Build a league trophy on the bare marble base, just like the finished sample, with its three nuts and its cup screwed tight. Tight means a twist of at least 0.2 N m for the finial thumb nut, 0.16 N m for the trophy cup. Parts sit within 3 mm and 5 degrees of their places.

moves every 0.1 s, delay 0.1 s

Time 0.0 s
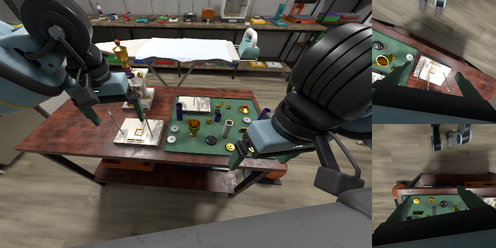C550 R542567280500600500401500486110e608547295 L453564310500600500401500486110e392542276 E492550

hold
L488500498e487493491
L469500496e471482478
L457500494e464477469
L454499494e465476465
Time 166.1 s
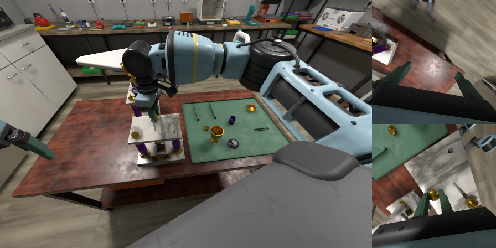C549 R471585333500600499466499406025e547530327 L403569278500600500410500456110e370531211 E474549

R501500500500555500500
R501500500500555500500e499497500
R501500500500555500500
R501500500500555500500e500495499
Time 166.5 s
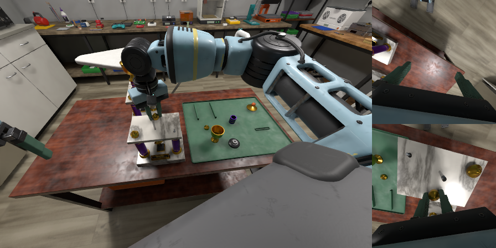C550 R471583333500600500407500462025e548527326 L403567278500600500410500456110e370531211 E474549

R500500500500555500500
R500500500500555500500
R500500500500555500500e500495500
R500500500500555500500
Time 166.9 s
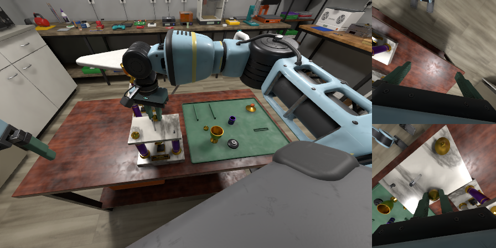C549 R471585333500600499410500544025e547527326 L403569278500600500410500456110e370532211 E474549

R500500500500555500500
R500500501500555500500e499496499
R500500501501552500504
R500500501501532500500
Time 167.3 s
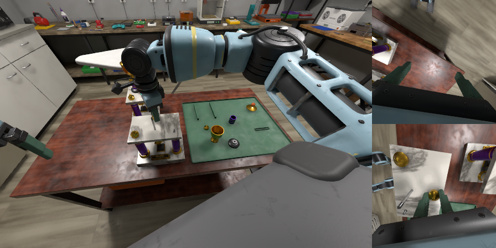C549 R471584333500600499470501595025e547525326 L403568278500600500410500456110e370531212 E474549

R500500501500512500500
hold
hold
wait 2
R500500501501476500514e501500500
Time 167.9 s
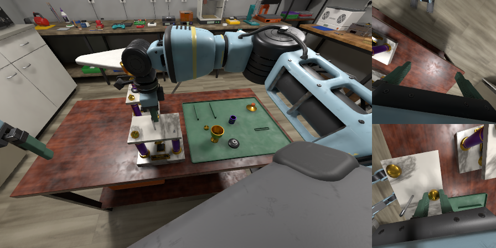C550 R471584333500600499480501598025e547525326 L403568278500600500410500456110e370531212 E474549

R500500501501453500509
R500500500500445500500e501503501
R500500499499445500500
R500500499500445500500
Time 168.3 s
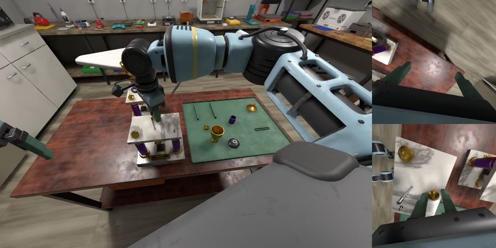C550 R471584333500600500424500565034e547526326 L403568278500600500410500456110e370531211 E474549

R500500500500444500500e500501500
R500500500500444499500
R500501500500445499500
R500502500500445500500
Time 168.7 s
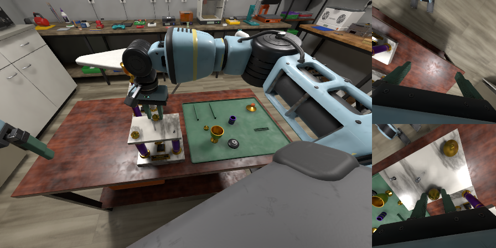C549 R471585333500600500401500487034e547529327 L403569278500600500410500456110e370532212 E474549

R500499500500445500500e501502501
R501500500500445500500 Le500501500
R500499500500445500500
R499498500500445500500
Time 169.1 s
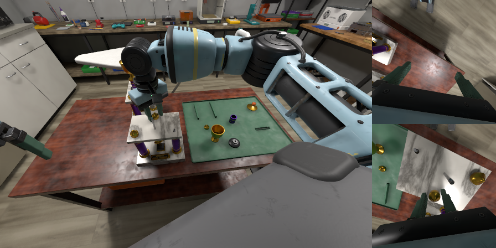C550 R471584333500600500443500418034e548528327 L403567278500600500410500456110e370530211 E474549

R500503499500445499500
R500500500500445500500e501501500
R500500500500445500500
R500500500500445500500
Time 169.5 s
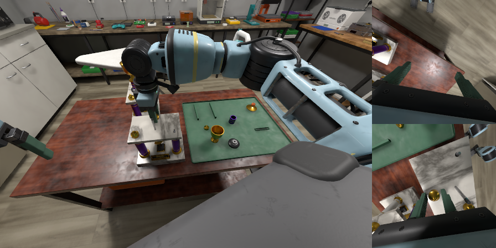C550 R471585333500600500523500403034e547531327 L403569278500600500410500456110e370531211 E474549

R500501500500444500500
R500500501500445500500e501499500
R500500500500445500500
R500499500501445500500
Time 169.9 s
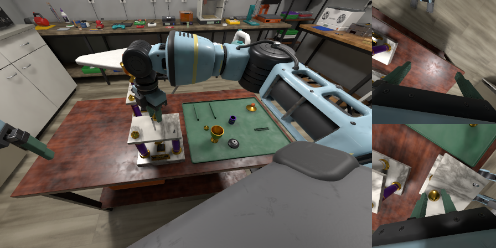C550 R471585333500600499588500452034e547532327 L403569278500600500410500456110e370531211 E474549

R500500500500445500500
R500500500500445500500e501500500
R500500500500445500500
R500499500500445500500
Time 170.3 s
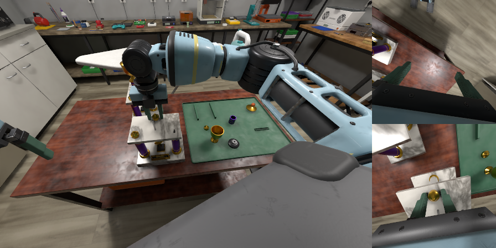C550 R471585333500600500594500533034e547533327 L403569278500600500410500456110e370531211 E474549

R500501500500445500500
R500500500500445500500e501499500
R500500500500452500485
R500500500500491500500
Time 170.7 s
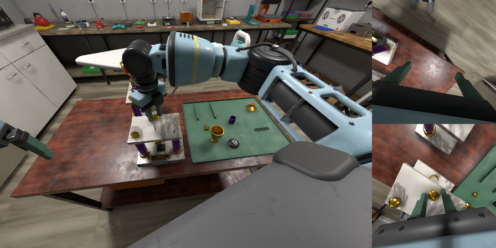C550 R471585333500600500540500592033e547533327 L403568278500600500410500456110e370531211 E474549

R500500500500533500500
R500500500500552500500e500497500
R500500500500555500500
R500500500500555500493
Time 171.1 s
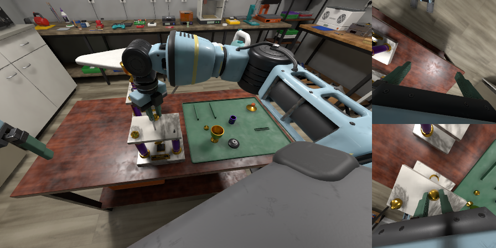C550 R471584333500600500577500564025e547533327 L403568278500600500410500456110e370531211 E474549

R500500501500556500500e499498500
R500500501500555500500
R500500501500555500504e500497500
R500500501500555500500
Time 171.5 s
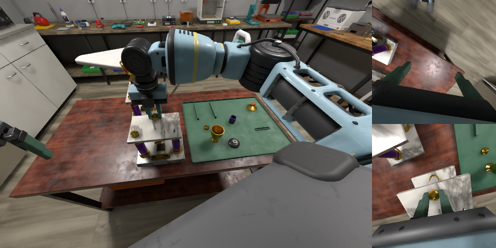C550 R471584333500600499599500486025e547531327 L403567278500600500410500456110e370531211 E474549

R500500501500555500500
R501500501500555500500e501496499
R501500501500556500500 Le500499500
R500500501500556500500e499497500
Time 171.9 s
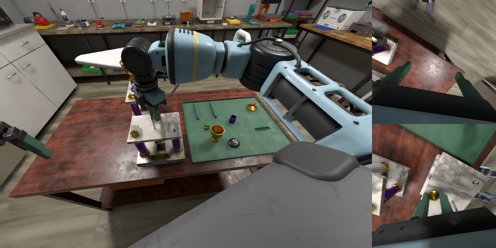C549 R471585333500600499556500417025e547532327 L403569278500600500410500456110e370532211 E474549

R500500501500555500500
R501500501500555500500e500495499
R501500500500556500500 Le500498499
R501500500500555500500
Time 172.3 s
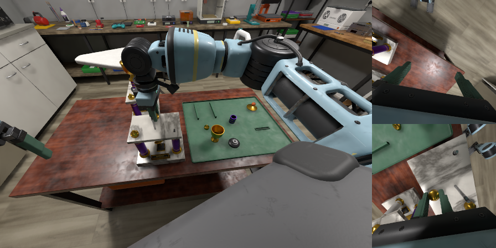C550 R471586333500600500476500403025e547531327 L403569278500600500410500456110e370532211 E474549

R500500500500555500500e500498500
R500500500500555500500
R501500500500555500500e500496500
R501500500500555500500 Le500497499
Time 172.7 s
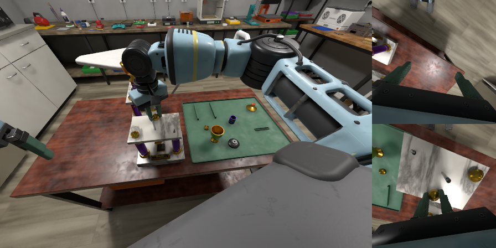C550 R471584333500600500412500453025e547528327 L403568278500600500410500456110e370532212 E474549

R500500500500556500500
R500500500500555500500
R500500501500555500500
R500500501500555500500e500496500
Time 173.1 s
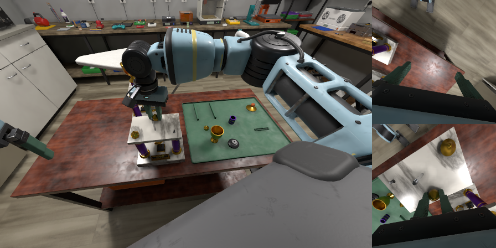C550 R471585333500600500406500534025e547528327 L403569278500600500410500456110e370532212 E474549

R500500501500556500500
R500500501500556500500
R500500501500551500500e501495499
R500500501500532500500
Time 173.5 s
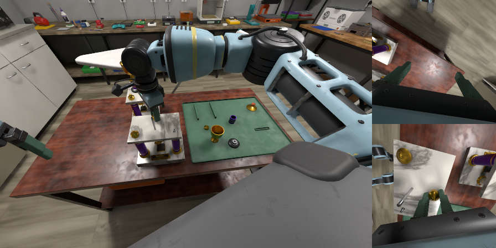C550 R471584333500600499462501592025e547525326 L403568278500600500410500456110e370531211 E474549

hold
hold
hold
R500500501500477500515
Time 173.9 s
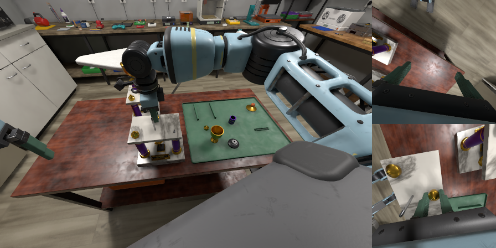C550 R471585333500600499480501598025e547525326 L403569278500600500410500456110e370532212 E474549

R500500501500453500509
R500500500500445500500e501502501
R500500499500445500500
R500499500500445500500
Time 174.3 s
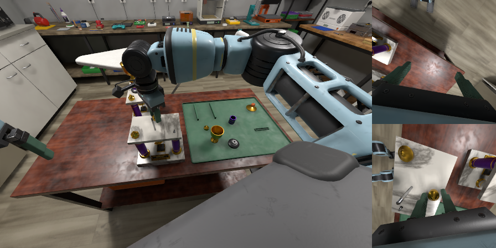C550 R471585333500600500424500565034e547526326 L403568278500600500410500456110e370531211 E474549

R500500500500444500500e500502501
R500501500500444500500
R500500500500445500500
R500499500500445500500e501501500
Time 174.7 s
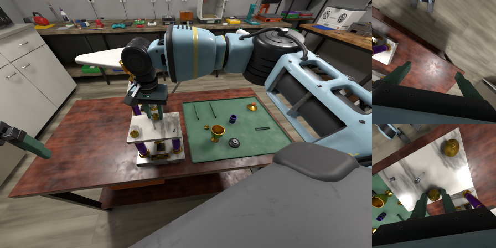C550 R471583333500600500401500487034e548527326 L403567278500600500410500456110e370531211 E474549

R500500500500445499500
R500500500500445500500
R500502500500445500500
R500500500500445500500e499500500
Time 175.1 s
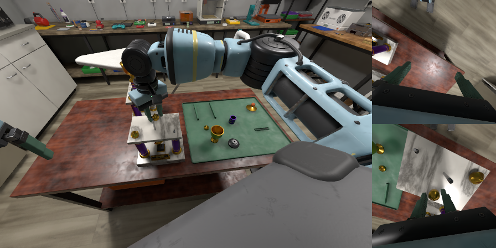C550 R471584333500600499443499418034e548530327 L403568278500600500410500456110e370531211 E474549

R500500499500445499500
R500500500501445500500
R500501500500445500500
R500500500500445500500e501500500
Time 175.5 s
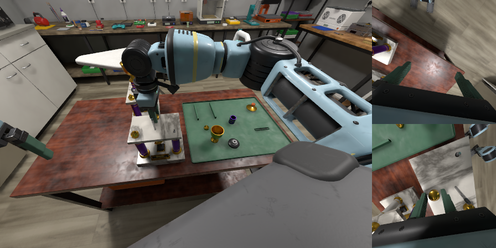C550 R471585333500600500523500403034e547531327 L403568278500600500410500456110e370531212 E474549

R500499500500445500500
R500499500500445500500
R500501500500445500500
R500501500500445500500e500500500
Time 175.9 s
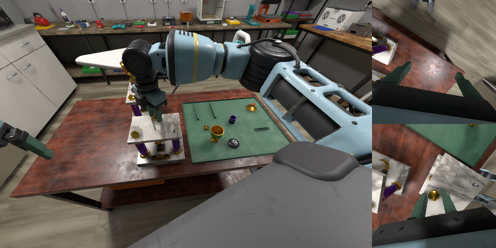C550 R471584333500600499588500452034e547533327 L403568278500600500410500456110e370531212 E474549

R500500500500445500500
R500499500501445500500
R500501500501445500500e501500500
R500500500500445500500
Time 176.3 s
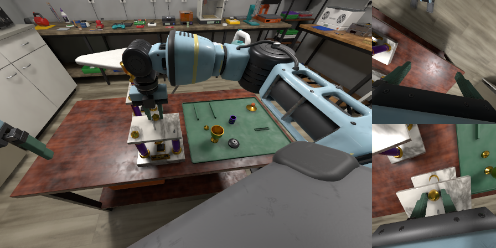C550 R471585333500600500595500532034e547533327 L403568278500600500410500456110e370531211 E474549

R500499500500444500500
R500500500500445500500
R500500500500453500485e501499500
R500501500500491500500
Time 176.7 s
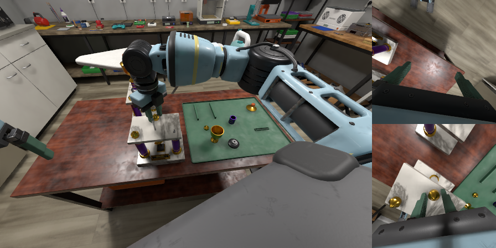C550 R471585333500600500540500592034e547534327 L403569278500600500410500456110e370532211 E474549

R500500500500532500500
R500500501500552500500
R500500501500556500500e499498500
R500500501500556500493
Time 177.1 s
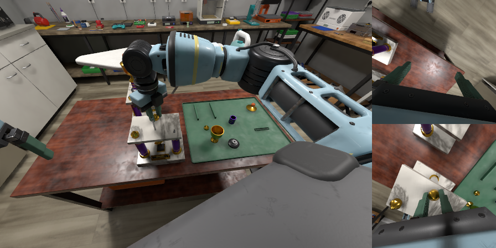C550 R471585333500600500577500564025e547533327 L403568278500600500410500456110e370532212 E474549

R500500501500555500500e499498500
R500500501500555500500
R500500501500555500500e499497500
R500500501500555500500 Le500497499
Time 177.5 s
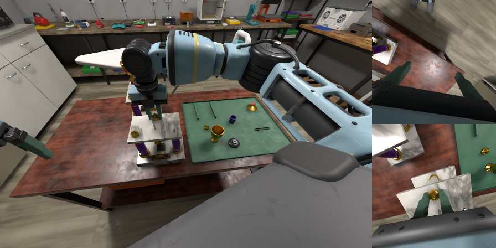C549 R471584333500600500599500486025e547532327 L403567278500600500410500456110e370531212 E474549

R501500501500556500500
R501500501500556500500
R501500501500555500500
R501500501500555500500e500498500
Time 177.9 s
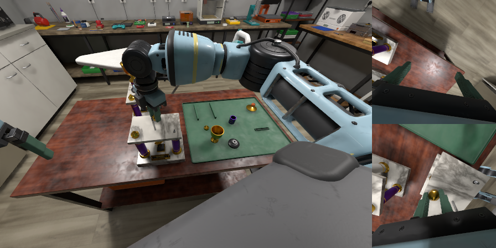C550 R471585333500600500556500417025e547532327 L403568278500600500410500456110e370531211 E474549

R501500501500555500500
R501500501500555500500e499497500
R501500501500556500500
R501500500500556500500e501495499
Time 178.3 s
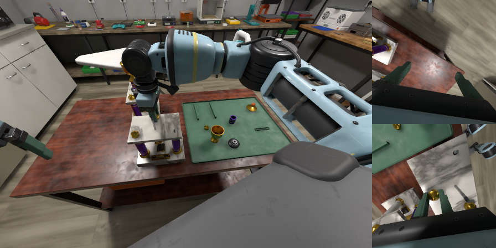C550 R471584333500600500476500403025e547530327 L403568278500600500410500456110e370531211 E474549

R501500500500555500500 Le500499500
R501500500500555500500e500497500
R501500500500556500500
R501500500500555500500e502493499
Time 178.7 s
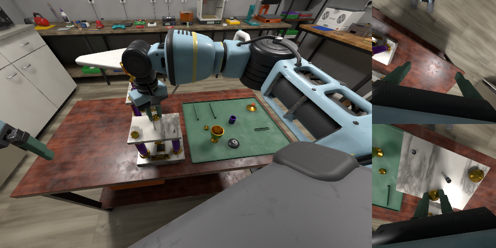C550 R471584333500600500412500453025e547529327 L403568278500600500410500456110e370531211 E474549

R501500500500555500500
R500500500500555500500
R500500500500556500500e500497500
R500500500500556500504
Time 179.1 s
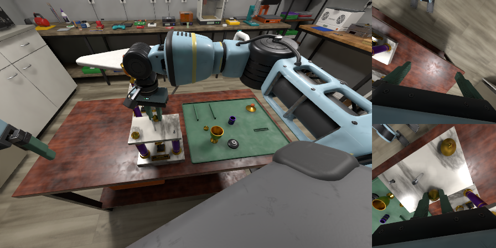C549 R471586333500600499406500534025e547528327 L403569278500600500410500456110e370532212 E474549

R500500500501555500500
R500500500501555500500e501494500
R500500500500551500500
R500500501500532500500
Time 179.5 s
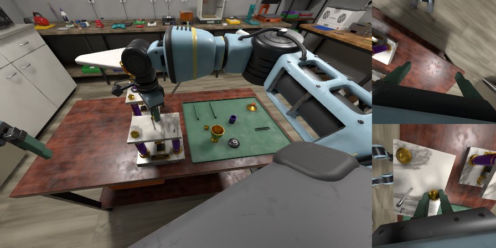C550 R471585333500600499462501592025e547526326 L403568278500600500410500456110e370531211 E474549

hold
hold
hold
R500500501500477500515e501500501
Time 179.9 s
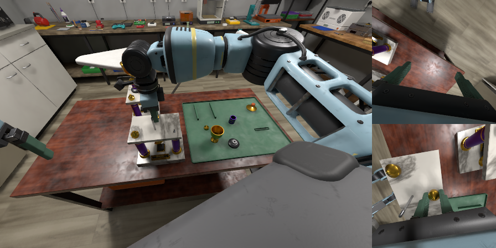C550 R471585333500600499479501598025e547526326 L403568278500600500410500456110e370531211 E474549

R500500501500454500509
R500500500500445500500e501501501
R500500499500445500500
R500499499500445500500
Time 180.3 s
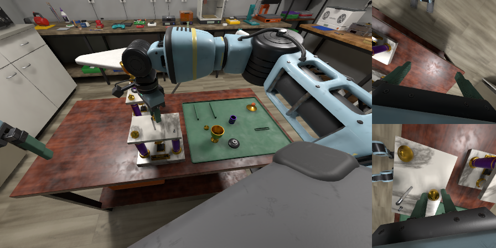C550 R471584333500600500424500565034e547526326 L403568278500600500410500456110e370531211 E474549

R500500500500445500500
R500500501500444500500e501501500
R500501500500445500500
R500500500500445500500
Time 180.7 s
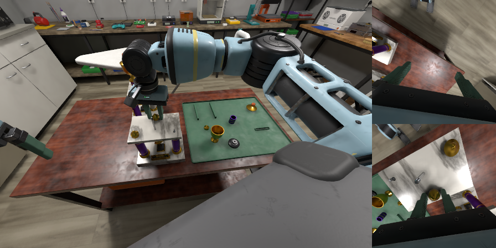C550 R471585333500600500401500487034e547529327 L403569278500600500410500456110e370531211 E474549

R500501499500445499500
R500500500500445500500e500500500
R500500500500445500500
R500499500500445500500
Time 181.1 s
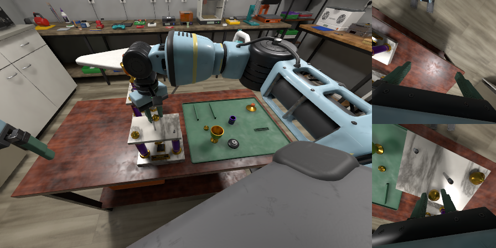C550 R471586333500600500443499418034e548531327 L403569278500600500410500456110e370532211 E474549

R500500500500445499500
R500500500500445500500e499502501
R500501500500445500500
R500500500501445500500e500500500
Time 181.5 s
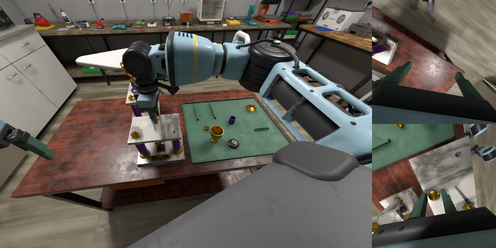C550 R471584333500600499523499403034e548530327 L403567278500600499410500456110e370531211 E474549

R500498500501445500500
R500501500500444500500
R500502500500444500500
R500500500500445500500e501499500
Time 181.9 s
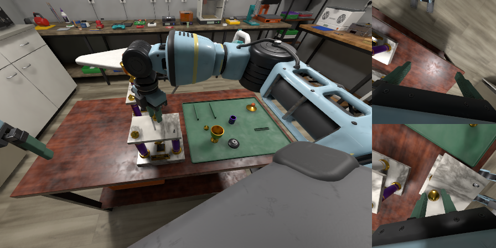C550 R471585333500600500588500452034e548533327 L403568278500600500410500456110e370531211 E474549

R500500500500445499500
R500499500500445499500
R500500500500445500500
R500500500500445500500e502500500
